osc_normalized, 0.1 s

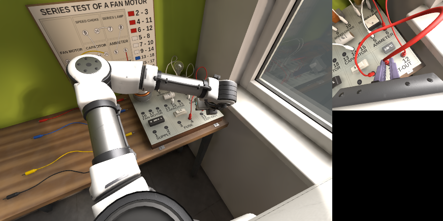R 615 -345 86, 52 -16 -84, -28 -96 1, 11. Base. Camera 244 -28 567, 63 -24 -74, -35 -94 0

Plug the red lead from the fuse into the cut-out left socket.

[-0.004, -0.001, -0.013, 0.000, 0.000, 0.000, 1.00, 0.000, 0.000, 0.000]
